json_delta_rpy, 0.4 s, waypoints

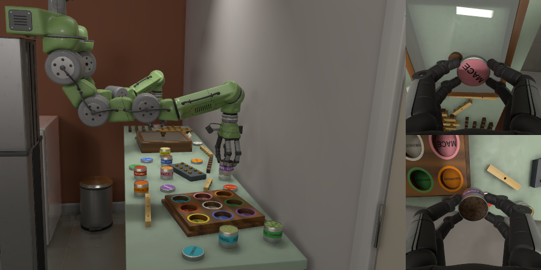R 645 -223 133, -1 1 -100, -16 99 1, 35, tips 18 -26 146, 18 26 146, -18 27 146, -18 -26 147. L 459 548 128, 0 1 -100, -100 -6 0, 43, tips 19 29 146, 18 -29 146, -18 -30 146, -18 31 146. Base. Camera 248 -1507 515, 22 95 -21, 97 -22 4

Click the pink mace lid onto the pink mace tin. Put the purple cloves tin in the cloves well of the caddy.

{"right": {"position": {"x": -0.3, "y": -0.2, "z": 0.5}, "grip": 0.16, "thumb": {"thumb_x": -0.2, "thumb_y": 8.1, "thumb_z": -1.9}, "index": {"index_x": 1.0, "index_y": -13.3, "index_z": -3.2}, "middle": {"middle_x": 1.0, "middle_y": -13.2, "middle_z": -3.1}, "ring": {"ring_x": 1.0, "ring_y": 13.7, "ring_z": -3.1}}, "left": {"position": {"x": 2.5, "y": -23.8, "z": 1.9}, "rotation": {"roll": -0.5, "pitch": 0.4, "yaw": -9.9}, "grip": 0.22, "thumb": {"thumb_x": -0.3, "thumb_y": -8.6, "thumb_z": -1.8}, "index": {"index_x": 0.0, "index_y": 12.3, "index_z": -3.2}, "middle": {"middle_x": 0.0, "middle_y": 13.2, "middle_z": -2.6}, "ring": {"ring_x": 0.0, "ring_y": -12.7, "ring_z": -2.6}}, "base": {"forward": 0.0, "left": -0.1, "turn_left": 0.0}}
